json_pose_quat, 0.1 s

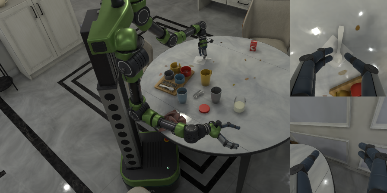R 554 -394 989, 92 -28 -26, -29 -96 0, 100, tips 0 -59 145, 12 58 146, -12 58 146. L 506 538 802, 0 0 -100, 25 -97 0, 28, tips 0 23 145, 12 -22 147, -12 -22 147. Base. Camera 277 -1228 2188, -12 70 -71, 99 2 -15
{"right": {"position": [0.554, -0.394, 0.989], "rotation": [0.091, 0.784, -0.118, 0.603], "gripper": 0.100, "thumb": [0.000, -0.059, 0.145], "index": [0.012, 0.058, 0.146], "middle": [-0.012, 0.058, 0.146]}, "left": {"position": [0.506, 0.538, 0.802], "rotation": [0.001, 0.992, 0.124, -0.001], "gripper": 0.028, "thumb": [0.000, 0.023, 0.145], "index": [0.012, -0.022, 0.147], "middle": [-0.012, -0.022, 0.147]}, "base": [0.000, 0.000, 0.000]}

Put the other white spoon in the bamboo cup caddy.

{"left": {"position": [0.508, 0.537, 0.775], "rotation": [0.001, 0.993, 0.120, -0.002], "index": [0.012, -0.022, 0.146], "middle": [-0.012, -0.022, 0.146]}}
